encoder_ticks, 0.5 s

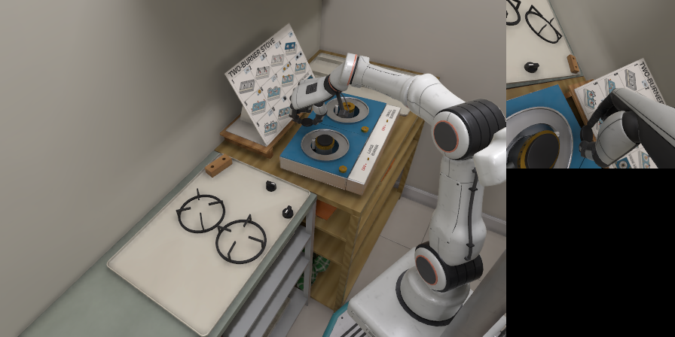R joints 17 9 99 22 47 -97, 684 -104 131, 24 -26 -94, 75 66 1, 19, tips 20 38 177, 22 94 178, 9 64 89, -14 61 80, -31 59 72. Torso joints 353. Base. Camera -77 595 942, 60 -36 -71, -58 -81 -8
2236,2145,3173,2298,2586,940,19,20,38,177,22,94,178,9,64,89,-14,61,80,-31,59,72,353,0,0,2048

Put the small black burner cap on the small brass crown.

2408,2252,3009,2292,2788,709,4,21,46,175,23,87,177,9,63,90,-14,61,79,-30,59,73,353,0,0,2048
